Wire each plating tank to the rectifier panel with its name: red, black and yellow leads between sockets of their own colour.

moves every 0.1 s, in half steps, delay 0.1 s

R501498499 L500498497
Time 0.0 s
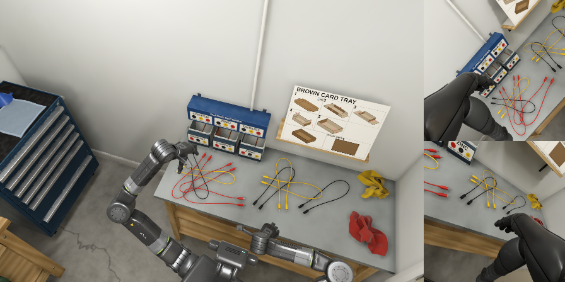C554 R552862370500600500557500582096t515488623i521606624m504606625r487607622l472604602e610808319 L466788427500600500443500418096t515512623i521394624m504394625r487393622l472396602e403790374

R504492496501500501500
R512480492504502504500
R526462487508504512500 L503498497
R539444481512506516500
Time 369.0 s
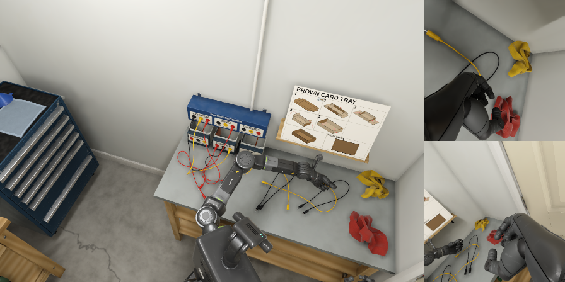C554 R625810317490542590599501511010t517529606i518564608m506543574r490540566l478539559e577836212 L653862435582511444475419448009t518470606i518436608m506457574r490460566l479461559e530828452

L503374452376468479500e483486508
L495378464371470484500e483486508
L487380474366472488500e483486508
L481388482362474492500
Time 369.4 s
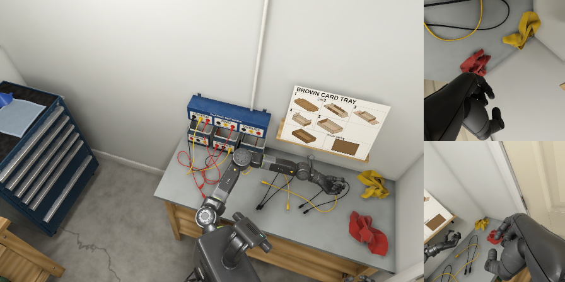C554 R625810317490542590599501511010t517529606i518564608m506543574r490540566l478539559e577836212 L654836427590464475468407519009t518470606i518436608m506457574r490460566l479461559e527824453

L475396490357478497500
L470408497354482499500
L467424500353486503500
L463438501354488505500e480488507
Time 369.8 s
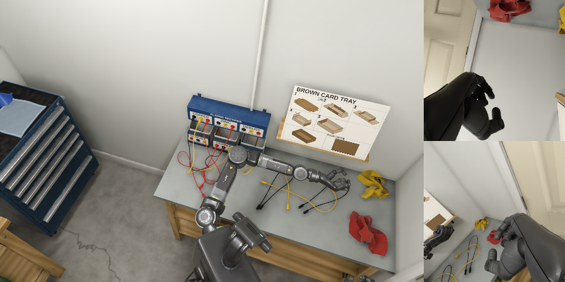C554 R624810316490542590599501511010t517529606i518564608m506543574r490540566l478539559e577836212 L650817427589465528459460582009t518470606i518436608m506457574r490460566l479461559e522820454

L462452499355490506500e478484506
Re496496498 L459464496357490508500e477484504
L458476495361490509500e477486504
L455492492365490511500e480490505
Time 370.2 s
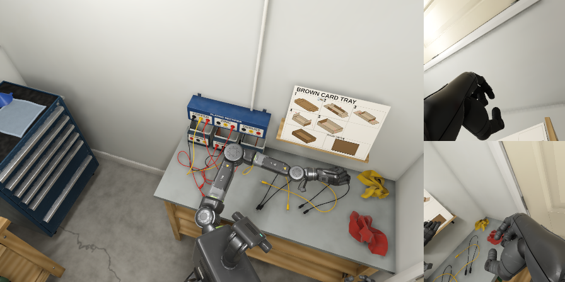C554 R624810317490542590599500511010t517529606i518564608m506543574r490540566l478539559e577835212 L643810428587511548452542577009t518470606i518436608m506457574r490460566l479461560e518817456

L455496489370488511500e479486503
L451502485375488513500e480486502
L450512480382486515500e479488503
L449514479389482514500e477488504
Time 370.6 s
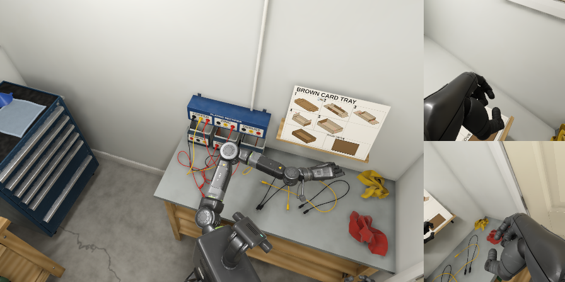C554 R625810317490542590599501511010t517529606i518564608m506543574r490540566l478539559e577836212 L634812424581553525443580516009t518470606i518436608m506457574r490460566l479461559e514815457

L447518477397480514500e480486502
L447524477407480516500e484490501
L449526479414478518500e481492503
L449524479423478518500e484490501
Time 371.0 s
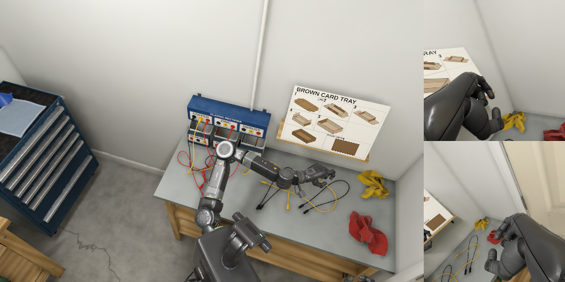C554 R624810317490542590599501511010t517529606i518564608m506543574r490540566l478539559e577836212 L624817419573568494437564457009t518470606i518436608m506457574r490460566l479461559e510813457

L450526480431476519500e486488499
L450526483441476518500e489492499
L454524485450478516500e486494502
L458522486457480515500e489496502
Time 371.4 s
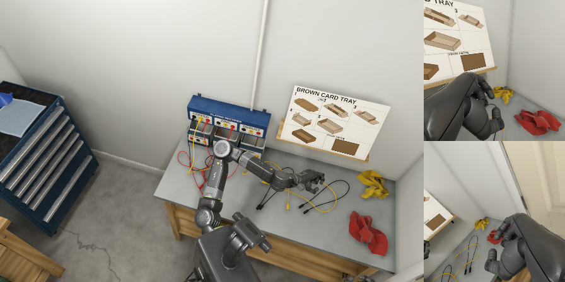C554 R624810317490542590599501511010t517529606i518564608m506543574r490540566l478539559e577836212 L614823414568569474441530425009t518470606i518436608m506457574r490460566l479461559e507811458

L462520488464482514500e492494500
L468516491472484511500
L473512494478488509500
L480508496484492506500
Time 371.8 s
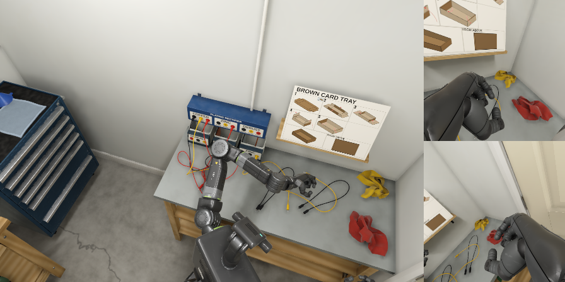C554 R624810317490542590599501511010t517529606i518564608m506543574r490540566l478539559e577836212 L607827412566567466449506414009t518470606i518436608m506457574r490460566l479461559e505811458

L487504498491494505500
L493502498497498503500
hold
hold
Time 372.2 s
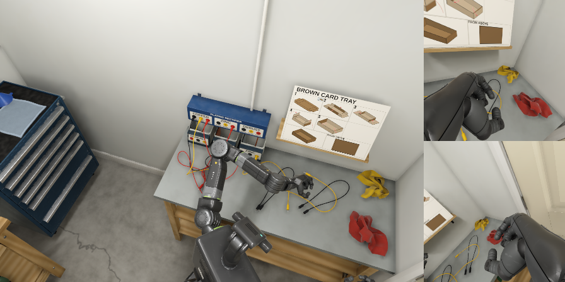C554 R624810317490542590599501511010t517529606i518564608m506543574r490540566l478539559e577836212 L605828411565567464452500412009t518470606i518436608m506457574r490460566l479461559e504811458

hold
L497508505501506501500
L492518510501514501500
L486536515503526506500
L482550519505536509500
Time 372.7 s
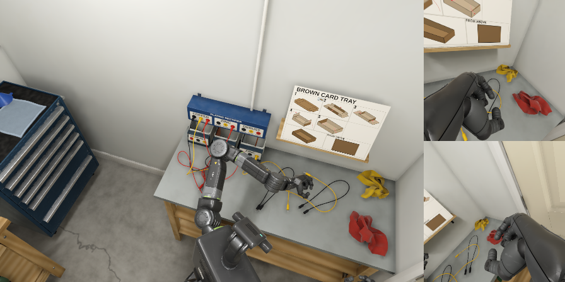C554 R624810316490542590599501511010t517529606i518564608m506543574r490540566l478539559e577836212 L605829412563568462449500414009t518470606i518436608m506457574r490460566l479461559e503812459

L479566524508548509500
L477576529509556510500e442552520
L476582530511560509500e448546514
L476582530512560508500
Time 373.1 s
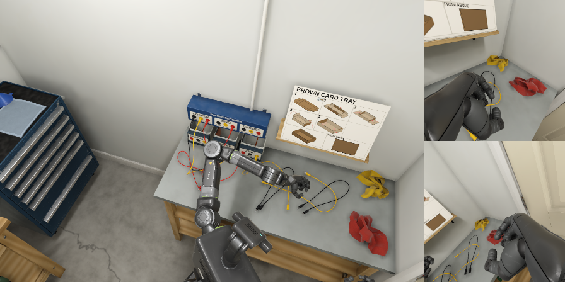C554 R624810317490542590599501511010t517529606i518564608m506543574r490540566l478539559e577836212 L601842415545573449426500433009t518470606i518436608m506457574r490460566l479461560e494822463

L477582529514560506500
L477584529515560505500
L477582529515560502500
L476584527515560502500
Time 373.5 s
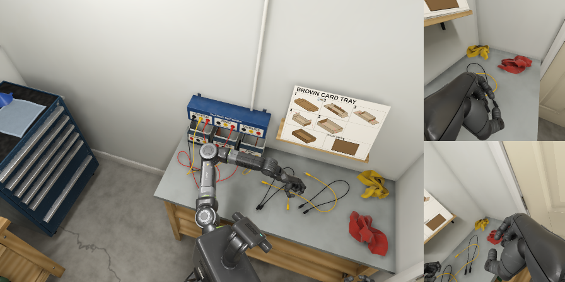C554 R624810317490542590599501511010t517529606i518564608m506543574r490540566l478539559e577836212 L596858420520579443406499467009t518470606i518436608m506457574r490460566l479461559e488830465

L477590526515560502500
L478598523516558499500
L483596518511542498500e521532500
L488588511507524499500e513526499
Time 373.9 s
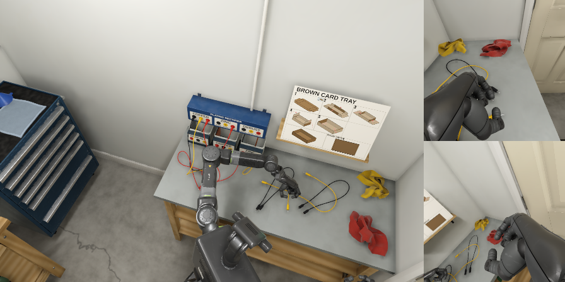C554 R624810317490542590599501511010t517529606i518564608m506543574r490540566l478539559e577836212 L591876426497585447400500506009t518470606i518436608m506457574r490460566l479461559e491838465

L494564503504510499500e507518499
L497544500501504499500e503514500
L497520500
hold
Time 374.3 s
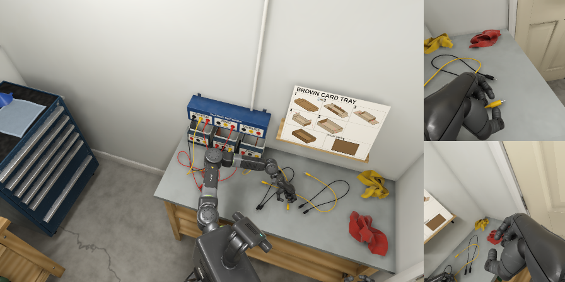C554 R624810317490542590599501511010t517529606i518564608m506543574r490540566l478539559e577836212 L589890427492586450401500517009t518470606i518436608m506457574r490460566l479461560e493842465

hold
L500498500
hold
L501502499
L507510496
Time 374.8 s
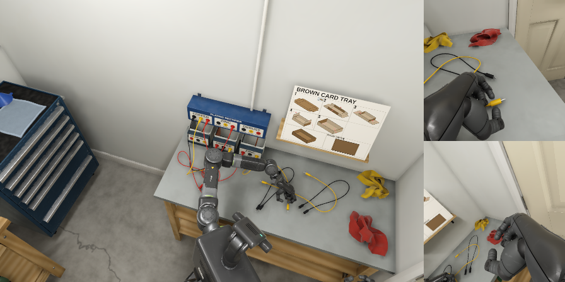C554 R624810317490542590599501511010t517529606i518564608m506543574r490540566l478539559e577836212 L589891427492587451401500517009t518470606i518436608m506457574r490460566l479461560e493843465

L517522495
L526534493500498500500
L526538493
L517536495
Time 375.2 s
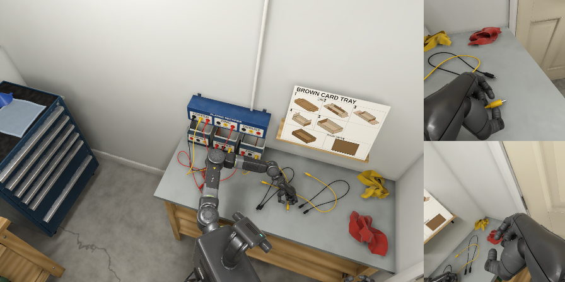C554 R624810317490542590599501511010t517529606i518564608m506543574r490540566l478539559e577836212 L592895426492586450401500517009t518470606i518436608m506457574r490460566l479461560e496844465

L509530498
L503522500
L500518500
L499514501
